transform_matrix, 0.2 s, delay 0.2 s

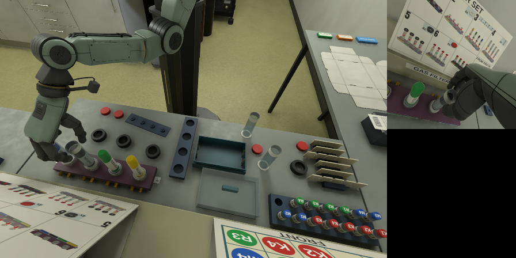R 143 -697 157, 2 0 -100, 28 -96 0, 42, tips 19 25 149, 31 86 150, 8 86 150, -13 50 71. Base. Camera 572 -648 622, -38 43 -82, 73 68 2
matrix: 0.959 0.283 0.019 0.143 0.283 -0.959 0.005 -0.697 0.020 0.001 -1.000 0.157; gripper: 0.042; thumb: 0.019 0.025 0.149; index: 0.031 0.086 0.150; middle: 0.008 0.086 0.150; ring: -0.013 0.050 0.071
base: 0.000 0.000 0.000

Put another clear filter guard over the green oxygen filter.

matrix: 0.959 0.283 0.019 0.143 0.283 -0.959 0.004 -0.697 0.019 0.001 -1.000 0.168; gripper: 0.044; thumb: 0.019 0.024 0.148; index: 0.031 0.087 0.150; middle: 0.008 0.087 0.150; ring: -0.013 0.048 0.079
